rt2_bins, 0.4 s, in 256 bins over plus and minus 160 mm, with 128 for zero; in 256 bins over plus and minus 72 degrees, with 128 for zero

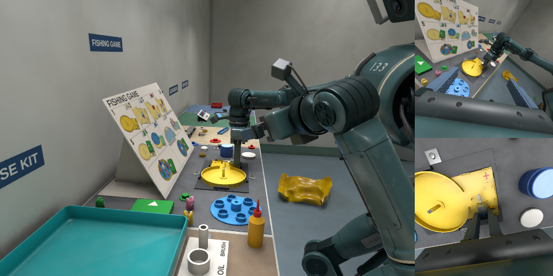R 465 -49 32, -1 0 -100, 24 -97 0, 18. L 325 239 237, 54 -76 -36, -72 -64 27, 110. Base. Camera 253 786 374, 34 -89 -30, -93 -36 1

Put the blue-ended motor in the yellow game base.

0 128 128 123 128 128 128 233 128 128 128 128 128 128 0 128 128 128
